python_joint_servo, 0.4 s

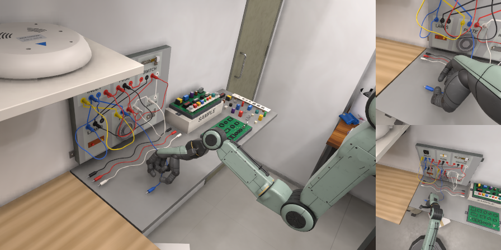R joints -37 5 105 24 -71 11, 424 423 37, -29 40 -87, 80 59 0, 8, tips 22 37 129, 24 76 131, 8 53 90, -13 49 80. Torso joints 732. Base. Camera -302 610 790, 78 -29 -55, -26 -96 13
arm.servo_j([-0.649, 0.085, 1.841, 0.422, -1.236, 0.192])
arm.gripper.move(0.008)
arm.move_thumb(0.022, 0.037, 0.129)
arm.move_index(0.024, 0.076, 0.131)
arm.move_middle(0.008, 0.053, 0.090)
arm.move_ring(-0.013, 0.049, 0.080)
torso.move(0.732)
base.move(0.000, 0.000, 0.000)

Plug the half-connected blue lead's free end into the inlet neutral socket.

arm.servo_j([-0.651, 0.080, 1.837, 0.419, -1.221, 0.186])
arm.move_index(0.023, 0.076, 0.131)
